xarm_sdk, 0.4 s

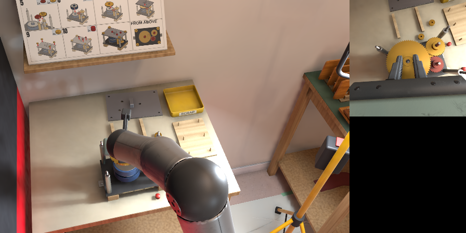R 584 -47 174, 50 -29 -82, -50 -86 0, 21. Base. Camera -40 268 1100, 52 -41 -74, -56 -82 6
arm.set_servo_cartesian([584.0, -47.0, 174.1, -179.9, -34.9, -30.3])
arm.set_gripper_position(165)
base.move(0.0, 0.0, 0.0)

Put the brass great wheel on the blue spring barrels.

arm.set_servo_cartesian([583.4, -47.0, 165.5, -179.9, -35.0, -30.2])
arm.set_gripper_position(1)
base.move(0.0, -0.1, 0.0)
